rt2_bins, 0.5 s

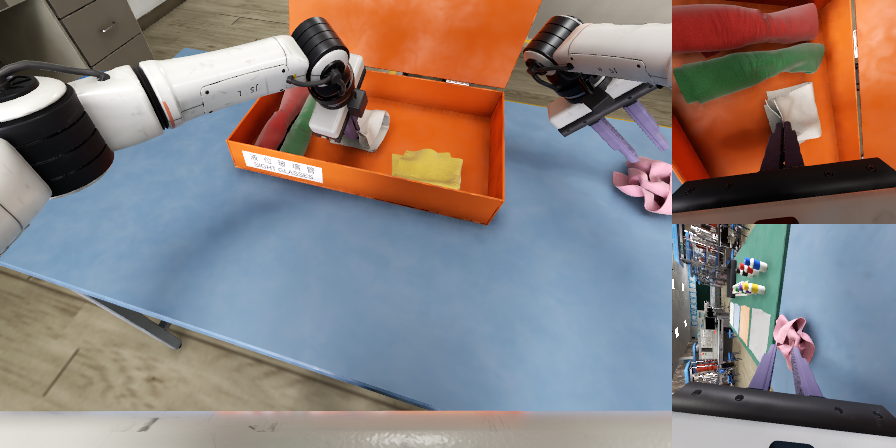R 556 -529 96, -24 -81 -53, 16 51 -85, 28. L 671 -34 41, 49 -21 -85, 77 -34 53, 3. Base. Head 0 55. Camera 142 0 460, 57 0 -82, 0 -100 0

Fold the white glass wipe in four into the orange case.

0 128 128 128 128 128 128 200 130 130 124 128 128 128 245 128 128 128 128 128
